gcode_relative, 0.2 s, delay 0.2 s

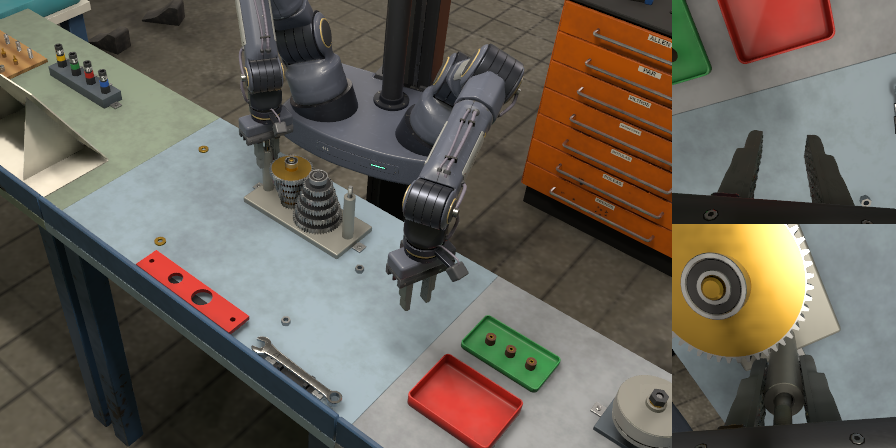R 325 -152 100, 0 0 -100, 83 -56 -1, 24. L 620 324 171, 0 0 -100, 82 -57 0, 33. Base. Camera 1572 600 1246, -67 -31 -68, -44 90 3

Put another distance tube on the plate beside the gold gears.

T1 G91 G1 X0.0 Y0.0 Z0.0 A0.0 B0.0 C0.0 S36.8
